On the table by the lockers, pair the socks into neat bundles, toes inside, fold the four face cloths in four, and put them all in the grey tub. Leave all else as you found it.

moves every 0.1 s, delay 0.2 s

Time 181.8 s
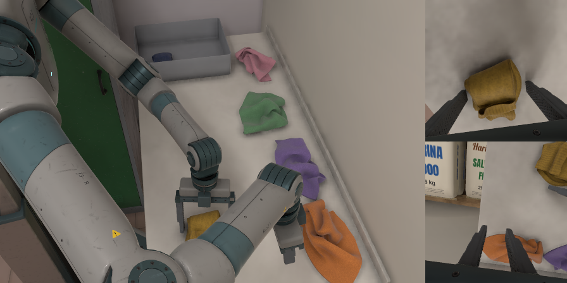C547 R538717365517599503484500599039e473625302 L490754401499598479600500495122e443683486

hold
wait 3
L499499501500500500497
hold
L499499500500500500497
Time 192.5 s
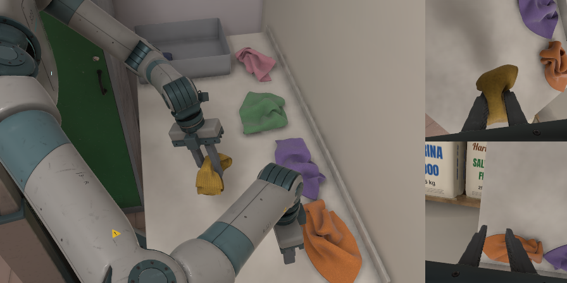C547 R538717365517599503484500599039e473625302 L498720425530593481591466477027e443683511

L524469530498505489500e474521488
L524472540499503489500e471522488
L521477551501502489500e469522487
L518483562503500490500e467521487
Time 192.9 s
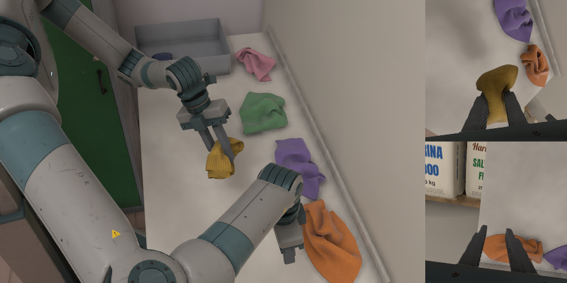C547 R538717365517599503484500599039e473625302 L506710431538589475585455473027e436690508

L512490572505498491500e466521487
L506498581508497493500e465520486
L497505587510496495500e464519486
L489511590511495497500e464517486
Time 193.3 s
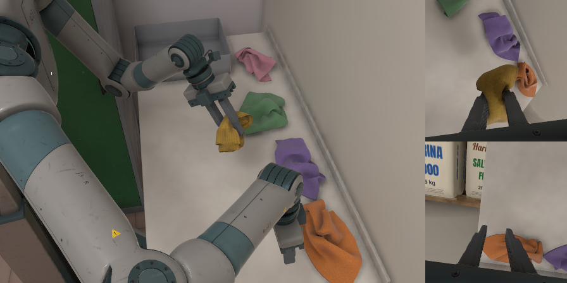C547 R538717365517599503484500599039e473625302 L513704451548585476580447472027e425697504

L480516591512495500500e464515487
L472520589512495502500e466513488
L466522585512495504500e467511488
L461524579512495505500e469510489
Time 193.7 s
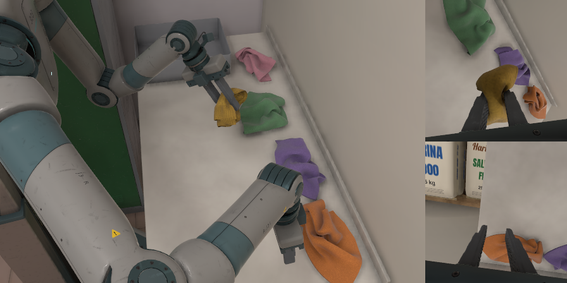C547 R538717365517599503484500599039e473625302 L511708480551585488580448469027e412704501

L458523571511495506500e472509490
L458521562510496506500e475507491
L460518552509496507500e479505492
L465515542507497506500e483504494
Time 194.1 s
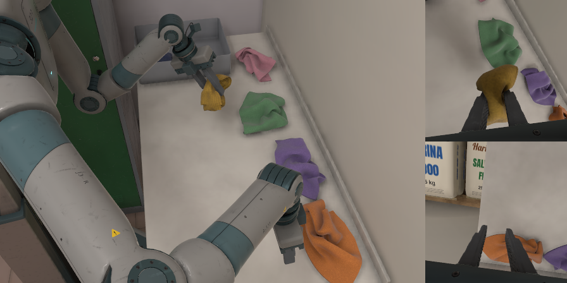C547 R538717365517599503484500599039e473625302 L498717509546589502584457467027e399708497

L472511531505497505500e488503495
L480508521504498504500e493502497
L488503512e497501498
hold
